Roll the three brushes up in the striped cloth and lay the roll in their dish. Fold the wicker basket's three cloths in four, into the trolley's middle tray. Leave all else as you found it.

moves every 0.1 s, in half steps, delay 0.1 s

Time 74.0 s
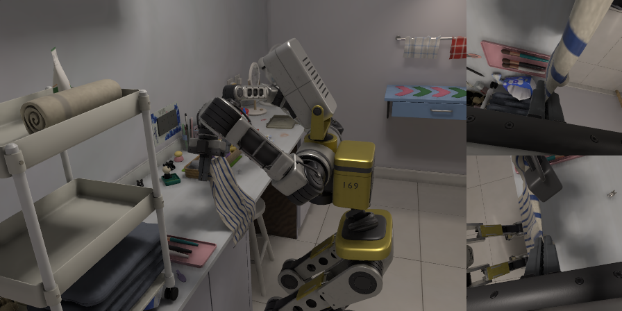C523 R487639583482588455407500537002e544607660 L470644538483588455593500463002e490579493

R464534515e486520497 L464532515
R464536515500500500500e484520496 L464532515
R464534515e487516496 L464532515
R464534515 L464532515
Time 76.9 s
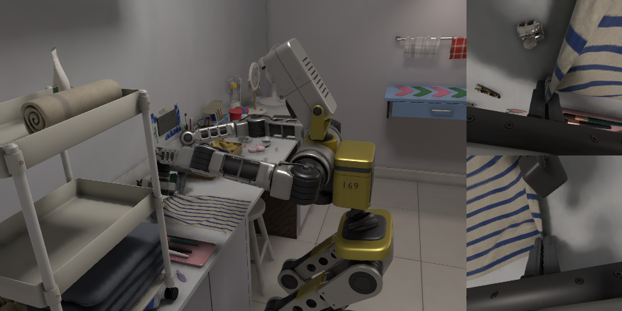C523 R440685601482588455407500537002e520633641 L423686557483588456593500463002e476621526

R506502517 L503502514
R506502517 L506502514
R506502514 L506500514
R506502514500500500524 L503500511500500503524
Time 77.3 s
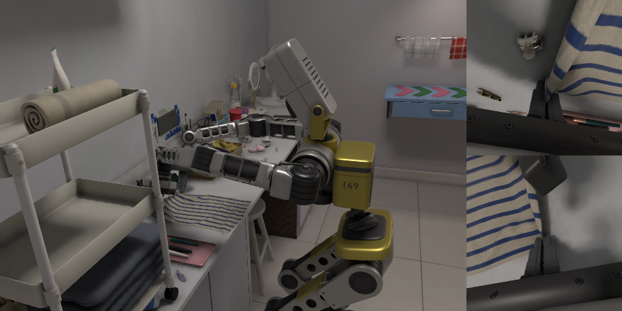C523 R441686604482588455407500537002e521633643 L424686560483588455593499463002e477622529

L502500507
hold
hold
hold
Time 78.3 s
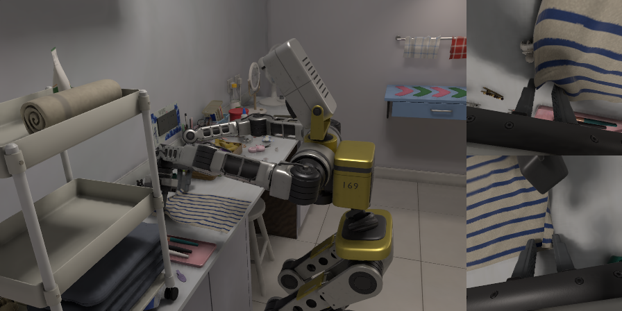C523 R442684606482588455407500537026e522633644 L424683563482588455593501463026e477622530

R505460515 L509428511507490498500
R509456517503500500500 L511440497511484500500
R516458515507500498500e510464512 L514462480514478500500
R526466511510500496500e515464517 L513476471517474500500e486462445
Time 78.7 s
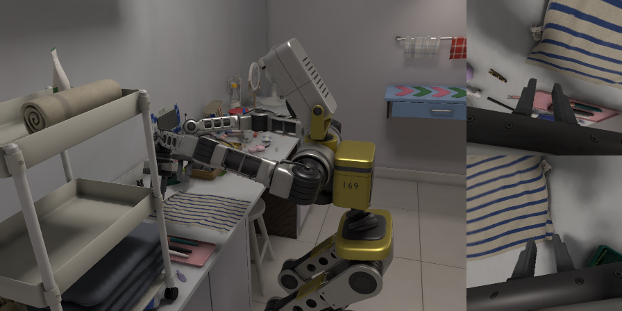C523 R444676610482588456407500537026e524629646 L426670563486590459596502472026e478615529

R534470511511500494500 L513484469517472500500
R538478509514500494500 L513488469517474500500
R541484506515500493500 L512490467517474500500
R543486505515500493500 L512490467517474500500
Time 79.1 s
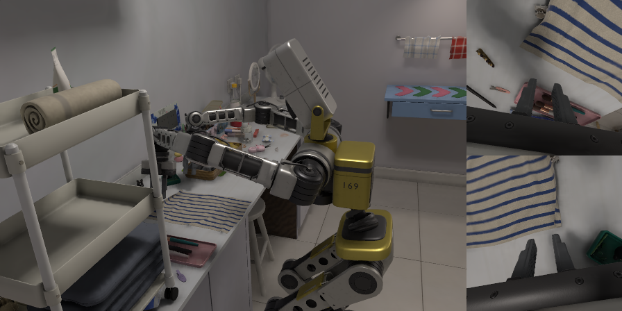C523 R451670612486593465407500537026e528622650 L429667556493595470600505492026e475608516

R541486506515500493500 L512490470517474500500
R540486505517500494500 L511488469517474500500
R540486505515500495500 L511490469517474500500
R541488506515500493500 L511490469517474500500e504486440
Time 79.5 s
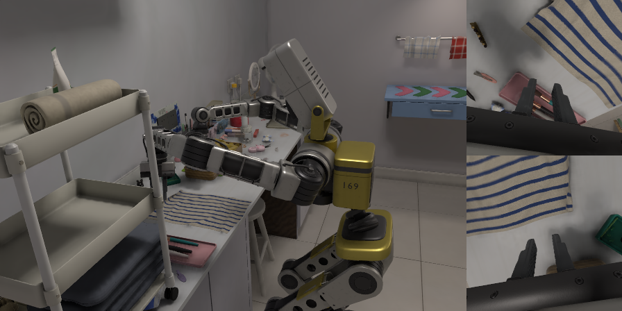C523 R460666613490597477407499537026e532617653 L432664549498598481599505513026e474605502

R541488506515500493500 L511490469516472498500
R541486503515500493500 L511490466514472500500
R543486505515500493500e517472505 L509492464513472501500
R544486503514500494500 L509494462511472500500
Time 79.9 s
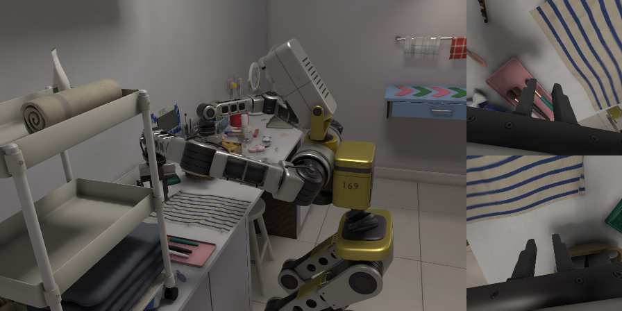C523 R469664614495599489407500537026e535613655 L434662542500600493594503534026e475603488

R547488500511500494500 L509496459508472500500
R547492500510500496500 L509498456506470500500
R545492499508500497500 L509500459506472500500
R527496498 L505502474503482500500
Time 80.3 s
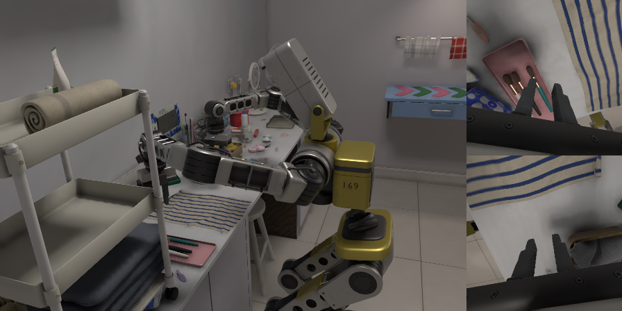C523 R480661615498600498407499537026e539608657 L436661533500600499584500554026e478603476

R507498498501500499500
hold
R500500500
R503500500499500499503 L501500499500500500500
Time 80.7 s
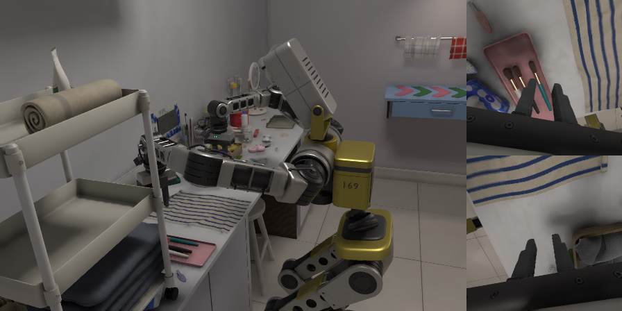C523 R482661614499600499407499537026e540608658 L437661531500600500581500559026e479603472

R507500498 L501502493500496500500
R514500497 L501504484500490500500
R525500494 L502510474500484500500
R534500494 L505512469500478500500
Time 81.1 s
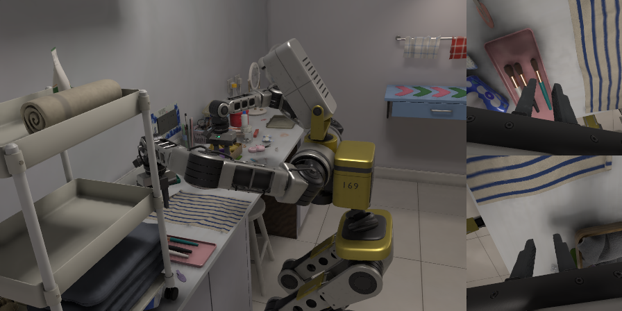C523 R484661614499600499407500537029e541608658 L437662528500600500578500563026e480604471

R535498495501500499500 L505514466500476500500e513500471
R534498494501498499504 L505514466500476500497
R535500492e520490508 L505514466500478500500
R535500492 L506514464500478500500
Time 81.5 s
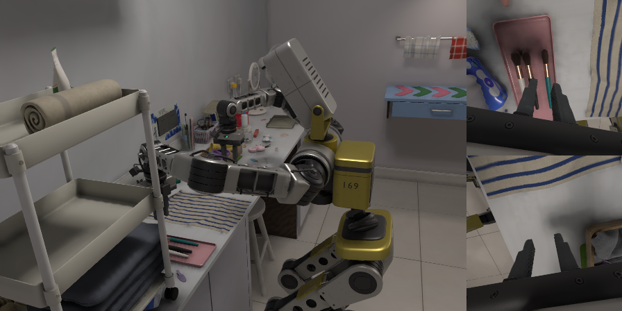C523 R492661612500600499407500537033e545607661 L438665521500600500565500576023e482604465

R537500493 L506514464500476500500
R535498492 L505514466500476500500
R534498494501500499500 L505512466500478500500
R534500494501500499503 L503512467500478500500e509522473
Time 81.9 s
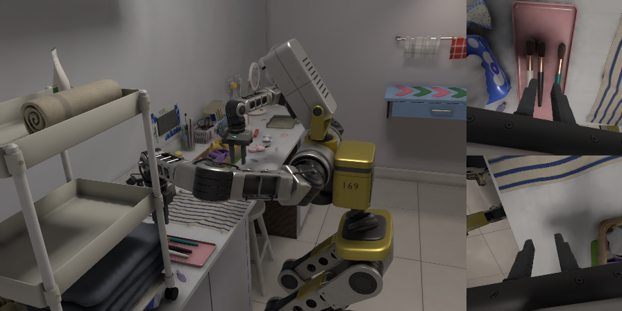C523 R500660611500600499407500537033e550606663 L439668513500600500551500586023e485607458

R527500495 L504510473500482500500
R520500497 L502508480500486500500
L501504490
R503500500
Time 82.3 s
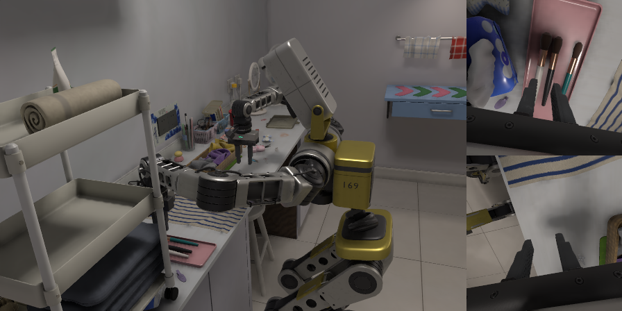C523 R505660610500600500407500537036e552606664 L440670508500600500539500592023e487610453

hold
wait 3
L500506500
L500514497
L498522493499500499500
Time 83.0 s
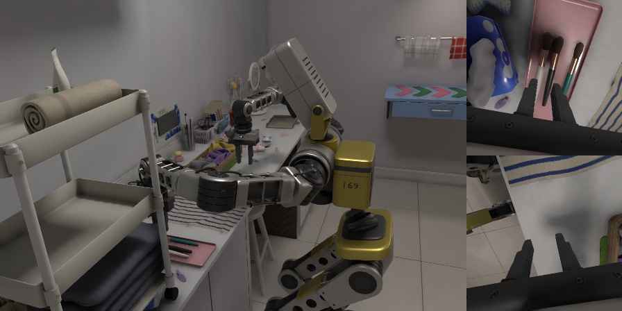C523 R506660610500600500407500537036e553606665 L440671508500600500539500592023e487611453

L497526492
L498530493
L498530493
L498530493
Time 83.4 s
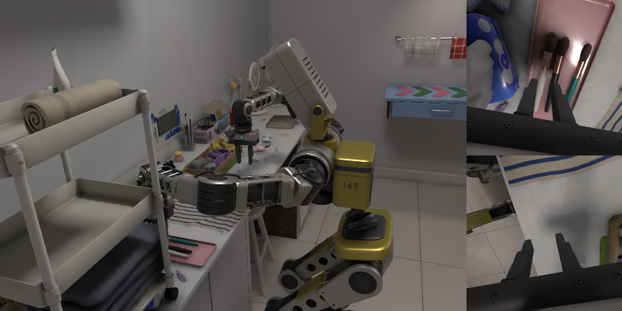C523 R506660610500600500407500537036e553606665 L440676506500600500539500592023e487613453

L498530493
L500530497
L501528499
L500522500
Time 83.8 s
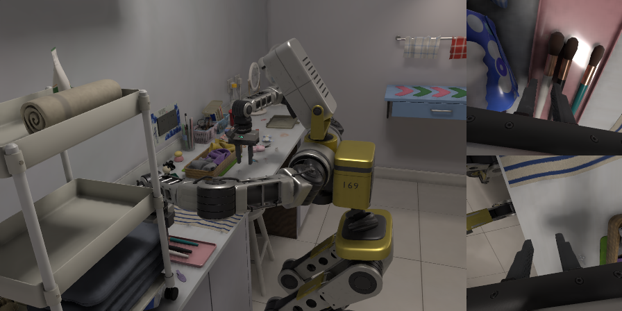C523 R506660610500600500407500537036e553606665 L440683505501600500540500592023e487615452

L500520500e497514500
L499522499e497516500
hold
hold
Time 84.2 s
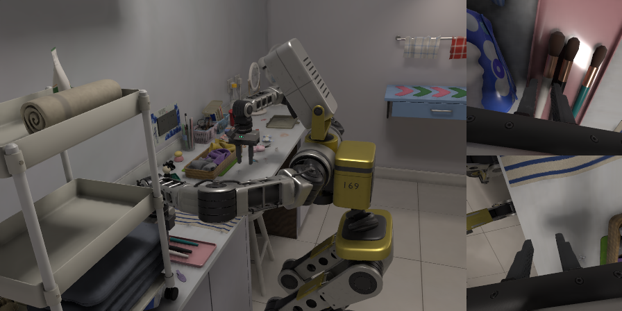C523 R506660610500600500407500537036e553606665 L440684505500600501540499592022e487617451

hold
L500532500496500499478
L501540501494500500500
L500540500
hold
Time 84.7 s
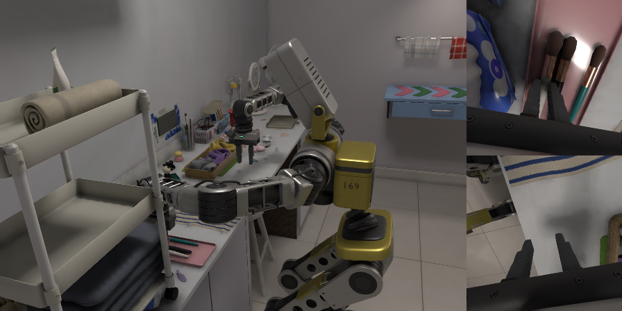C523 R506660610500600500407500537036e553606665 L440685505499600500540500592012e487617452

L500540497
hold
L500540497498500496500
hold
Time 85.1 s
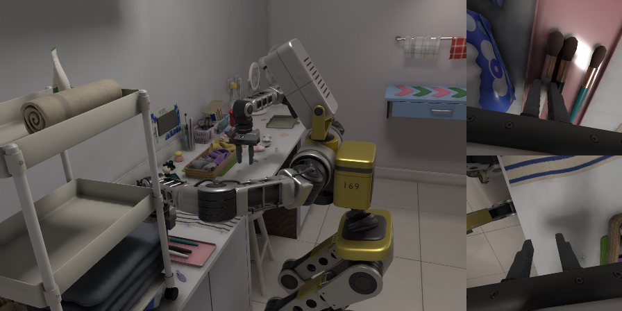C523 R506660610500600500407500537036e553606665 L440685505499600499539501592012e486617452

hold
L500530497497500497510
L500520497497500497508
L500510497
L499482501
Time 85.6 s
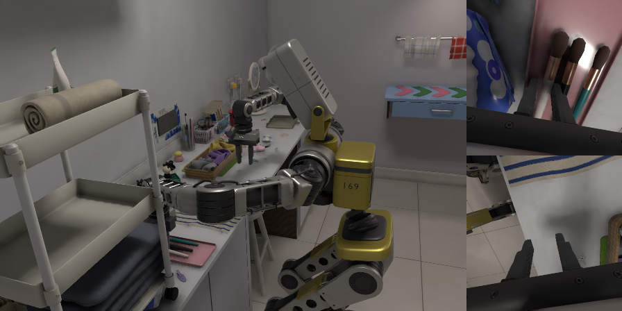C523 R505661610500600500407500537036e553606665 L440687505500600498539502592020e486618453

L499484501
hold
hold
hold
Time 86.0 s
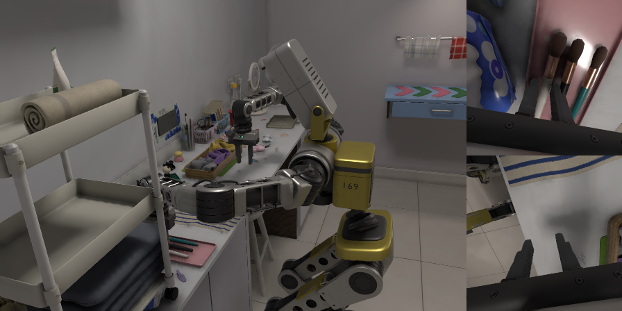C523 R505660610500600500407500537036e553606665 L439684505500600498539502592020e486617452

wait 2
L500502500
L500504500
L500508500
L500508500503500500500
L500506500
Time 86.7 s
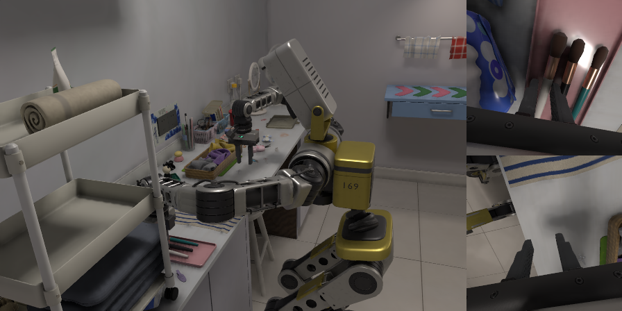C523 R506660610500600500407500537036e553606665 L439685505500600498539502592020e486617453

L500506500
L501506501
L501506501
L500506500
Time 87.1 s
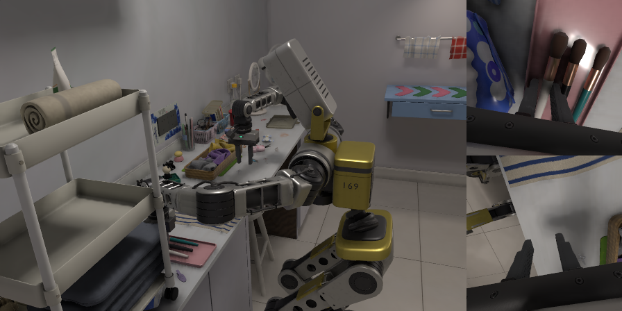C523 R506660610500600500407500537036e553606665 L440687505500600499539500592020e486618452

L500508500
L500506500503500500500
L500500500500500500500
hold
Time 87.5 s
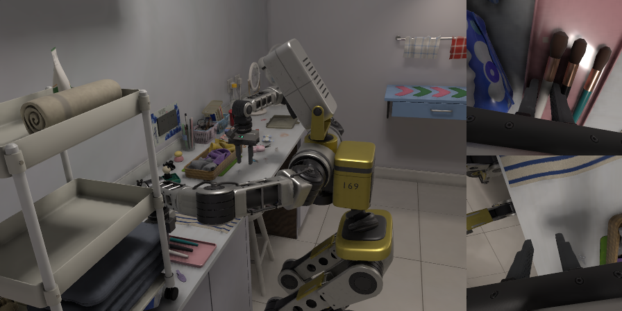C523 R506660610500600500407500537036e553606665 L440687505500600500539500592020e486618452

hold
hold
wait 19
L500500500501502499480
L501498501
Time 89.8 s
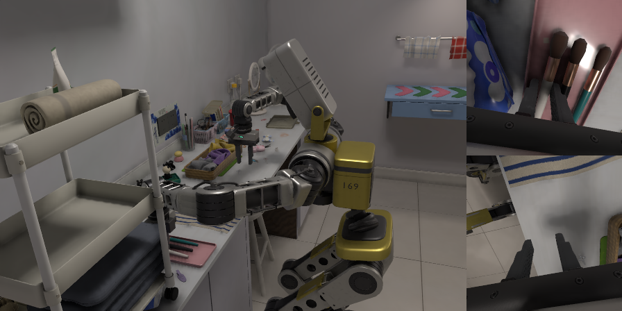C523 R506660610500600500407500537036e553606665 L440687505500600500539500592020e486618452

L500498500501500501500
hold
L500500500500500500500
hold
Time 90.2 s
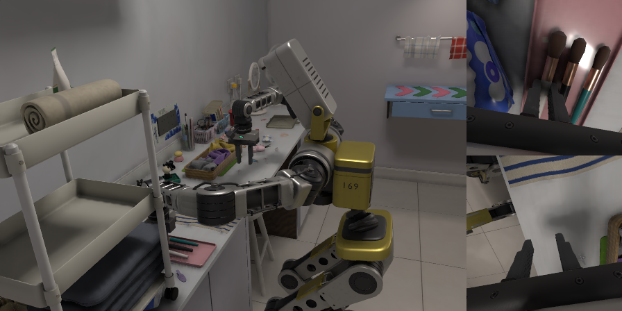C523 R506660610500600500407500537036e553606665 L440687505500600500540500592013e486619452

hold
hold
L500484500
L500466503
L506454514500510500500
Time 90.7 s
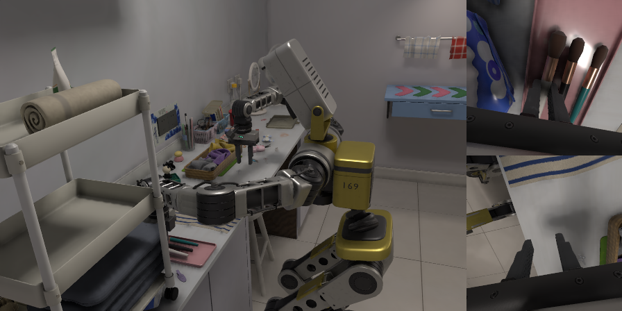C523 R505660610500600500407500537036e553606665 L440684506500600500540500592013e486618452

L512452525500520500500
L519466535500528500500
L522484541500534500500
L521492542500536500500
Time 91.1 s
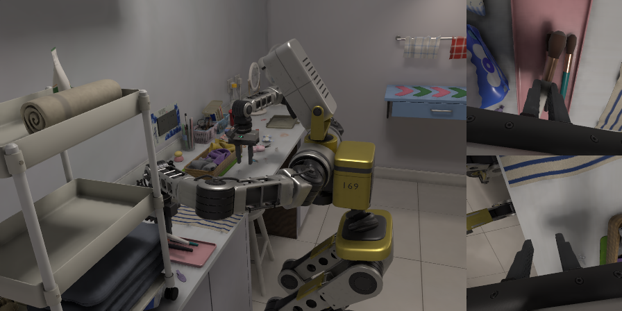C523 R506660610500600500407500537036e553606665 L443676512500600500555500584013e486615453

L522494543500536500500e488484524
L522494543500536500500
L522494543500536500500
L521494545500534500500
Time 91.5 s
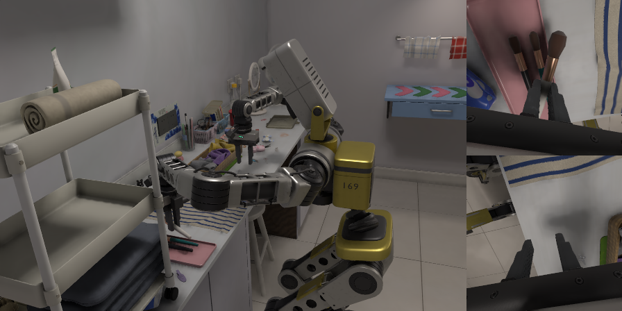C523 R506660610500600500407500537036e553606665 L448675521500600500576500565013e483613458

L522496543500534500500
L522496543500536500500
L522496546500536500500
L524498550500536500500
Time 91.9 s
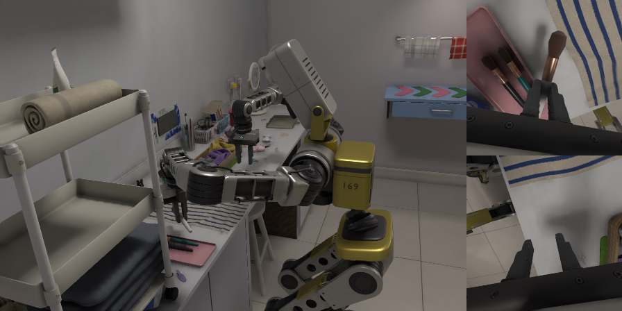C523 R506660610500600500407500537036e553606665 L452674531500600500591500542013e480611464

L525502552500536500500
L525506555503534500500e485492541
L525506557503534500500
L527506559500536500500
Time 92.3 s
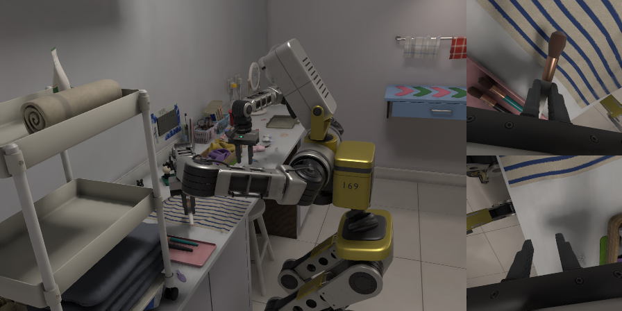C523 R505660610500600500407500537036e553606665 L458674543500600500599500516013e477610472

L527506559500536500500
L527506556500534500500
L527506556500534500500
L527508559500536500500e493500554
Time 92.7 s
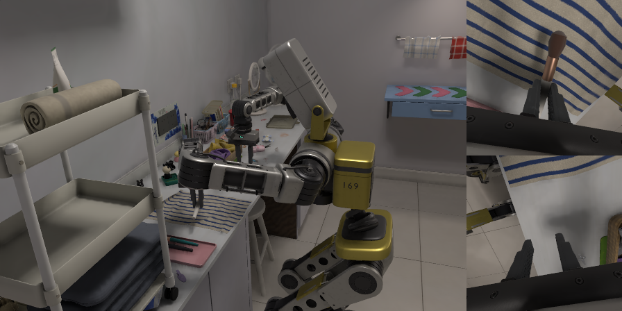C523 R506660610500600500407500537036e553606665 L464676556500600500599500489013e473610484

L525510557501536501500e496498557
L524526548501530501500
L518544536500522500500
L509548520500512500500
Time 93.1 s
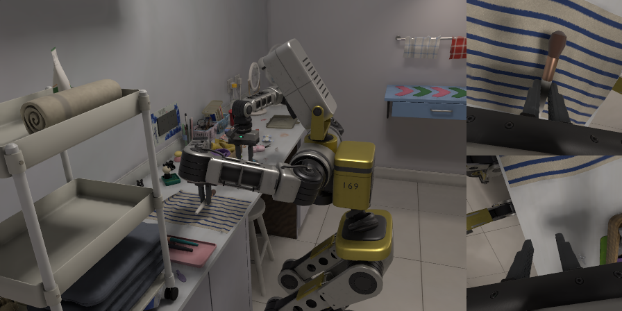C523 R506660610500600500407500537036e553606665 L469680568500600500594500465013e472611495

L502538507
L500522500
hold
hold
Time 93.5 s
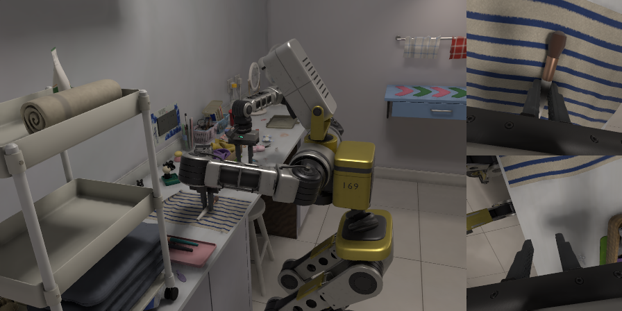C523 R505660610500600500407500537036e553606665 L470687569500600500592500462013e471616499

hold
L500498500500500500510
L500498500499500499508
hold
hold
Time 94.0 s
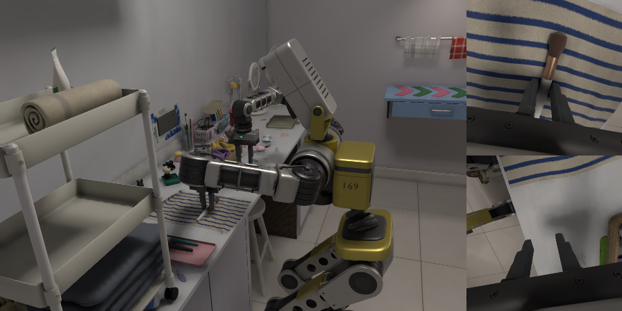C523 R506660610500600500407500537036e553606665 L470687569500600500592500462021e471615499

hold
L500482500
L498464496501498501500
L493452485501490501500
L487454471500478500500e508472466
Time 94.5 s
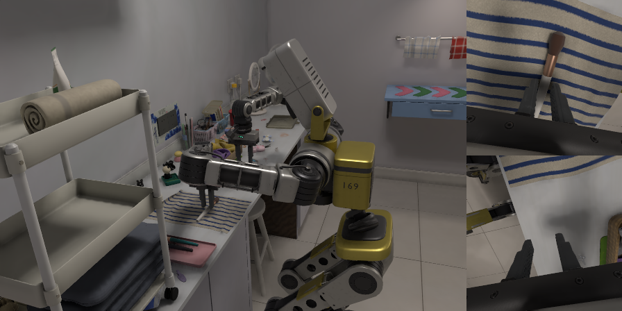C523 R506660610500600500407500537036e553606665 L470683569500600500593500462021e471614498

L482468461500470500500e508478460
L481484457501468499503e506490456
L478492454501466499500e506496456
L478494454500466500500e508496457
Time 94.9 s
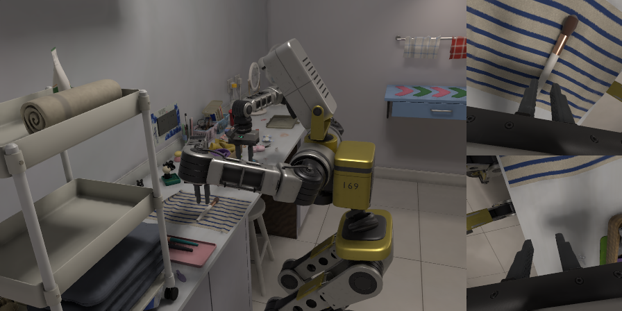C523 R506660610500600500407500537036e553606665 L466676561500600501598500482024e473610489

L479494455499466499500
L479494455499466499500
L479494455500466500500
L479492455500466500500
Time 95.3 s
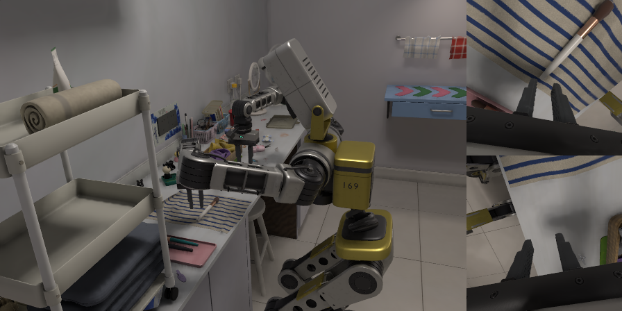C523 R506660610500600500407500537036e553606665 L461674551500600501600500508024e475609480

L478492454500466500500
L478494454500466500500
L479496455499466501500e513496469
L479498458497466500500e513496471
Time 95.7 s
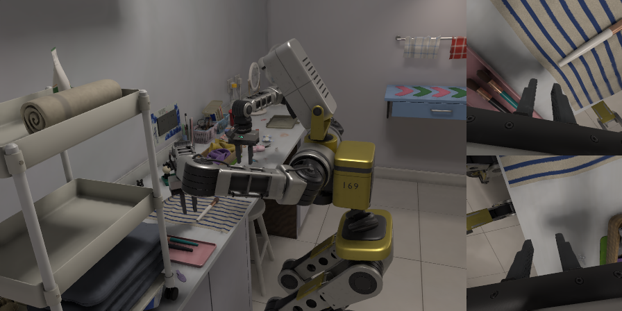C523 R506660610500600500407500537036e553606665 L457673541500600501594499534024e477610471

L479498458499466499500e512502473
L479500458500466500500e513502471
L479502461500466500500
L479504461500466500500
